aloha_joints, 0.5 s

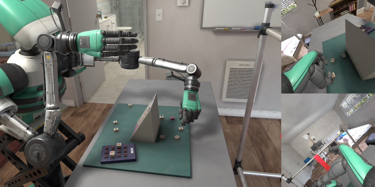R joints 64 2 -25 133 5 -91 99, 498 8 440, 55 83 -13, 84 -53 15, 96, tips 15 -12 123, 21 106 124, 4 106 125, -13 107 122, -28 104 102. L joints 96 31 -84 45 122 -76 -54, 647 184 60, -21 -9 -97, -40 92 0, 12, tips 18 -28 107, 17 -66 107, 7 -43 74, -10 -40 66, -21 -39 59. Torso joints 176. Camera 837 -592 575, -39 81 -43, 91 42 -4
[1.675, 0.548, -1.467, 0.780, 2.125, -1.335, -0.945, 0.12, 0.018, -0.028, 0.107, 0.017, -0.066, 0.107, 0.007, -0.043, 0.074, -0.010, -0.040, 0.066, -0.021, -0.039, 0.059, 1.117, 0.028, -0.437, 2.325, 0.088, -1.582, 1.725, 1.00, 0.015, -0.012, 0.123, 0.021, 0.106, 0.124, 0.004, 0.106, 0.125, -0.013, 0.107, 0.122, -0.028, 0.104, 0.102, 0.176]

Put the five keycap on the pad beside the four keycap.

[1.629, 0.538, -1.450, 0.723, 2.124, -1.344, -1.005, 0.12, 0.018, -0.028, 0.107, 0.017, -0.066, 0.107, 0.007, -0.043, 0.074, -0.010, -0.040, 0.066, -0.021, -0.039, 0.059, 1.116, 0.028, -0.438, 2.325, 0.087, -1.581, 1.725, 1.00, 0.015, -0.012, 0.123, 0.021, 0.106, 0.124, 0.004, 0.106, 0.125, -0.013, 0.107, 0.122, -0.028, 0.104, 0.102, 0.176]
